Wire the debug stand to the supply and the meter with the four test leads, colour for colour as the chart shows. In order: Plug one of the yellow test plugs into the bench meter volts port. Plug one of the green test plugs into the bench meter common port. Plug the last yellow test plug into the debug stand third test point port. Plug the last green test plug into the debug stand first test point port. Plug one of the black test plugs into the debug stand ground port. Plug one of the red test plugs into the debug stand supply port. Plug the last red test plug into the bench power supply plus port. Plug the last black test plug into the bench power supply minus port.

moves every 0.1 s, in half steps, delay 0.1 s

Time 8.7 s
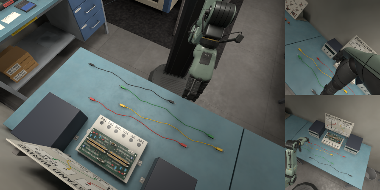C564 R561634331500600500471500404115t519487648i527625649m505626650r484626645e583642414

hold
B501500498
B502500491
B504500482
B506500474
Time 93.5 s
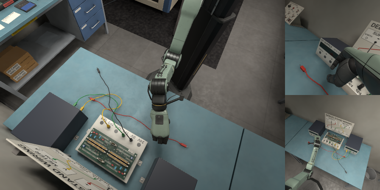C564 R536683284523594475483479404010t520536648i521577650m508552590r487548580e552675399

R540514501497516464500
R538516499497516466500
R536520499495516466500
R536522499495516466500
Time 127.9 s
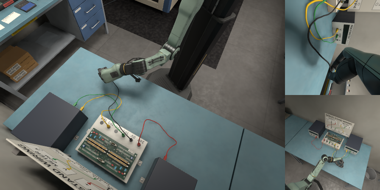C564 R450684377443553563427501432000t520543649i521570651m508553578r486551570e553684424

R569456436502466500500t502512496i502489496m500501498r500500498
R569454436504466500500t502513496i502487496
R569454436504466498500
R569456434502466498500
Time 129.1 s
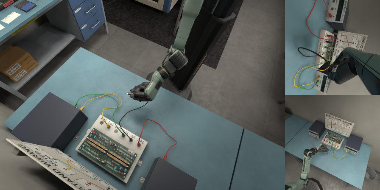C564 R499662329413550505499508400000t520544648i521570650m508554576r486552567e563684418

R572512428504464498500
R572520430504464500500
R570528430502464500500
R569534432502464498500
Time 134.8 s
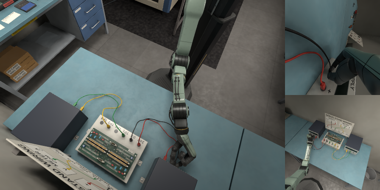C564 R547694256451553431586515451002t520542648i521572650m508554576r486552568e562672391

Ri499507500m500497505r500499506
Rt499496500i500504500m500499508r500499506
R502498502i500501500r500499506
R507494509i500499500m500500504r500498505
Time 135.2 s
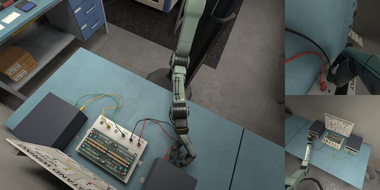C564 R547694256451553431586515451010t520536648i521578650m508552583r486551574e562672391

R514486519m500500503r500498505
R523470532i500499500m500500503
R530452546
R535438557m500500503
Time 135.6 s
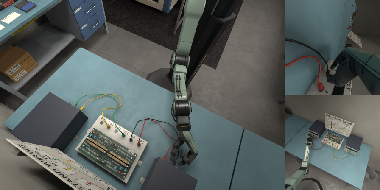C564 R551689261452553431586515451010t520535648i521577650m508552587r487548579e564675396

R535426561t500498500i500502500m500501502
R535420561t500494500i499505500
R533420559t500491500i499509500
R531424556t500489500i499510500
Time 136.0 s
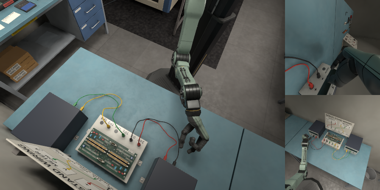C564 R558675273452553430586514451014t520533648i521579650m508553589r487548580e566677400

R530432550t499489500i499511500
R524444542t500489500i500511500
R519456533t500489500i500511500
R512470521t500492500i500508500
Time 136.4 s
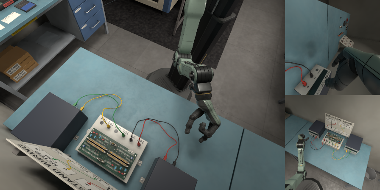C564 R565660284452553430586514451034t519520648i520593650m508553589r487548580e568678401

R505482512t500495500
R502492504
hold
hold
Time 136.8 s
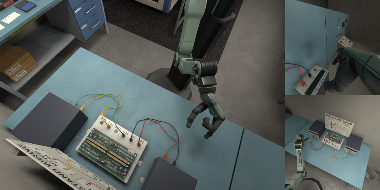C564 R566656288451553431586515451046t519512649i520600650m508553589r487548580e569677400

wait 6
R500500502
hold
hold
hold
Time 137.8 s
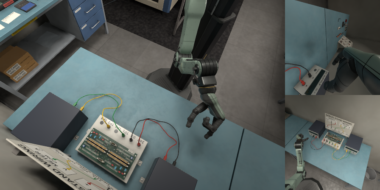C564 R567656288451553431586515451046t520512649i520600650m508553589r487548580e569677400

hold
hold
hold
hold
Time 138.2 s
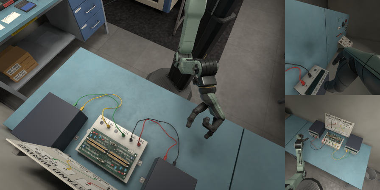C564 R567656288451553431586515451046t520512649i520600650m508553589r487548580e569677400

done
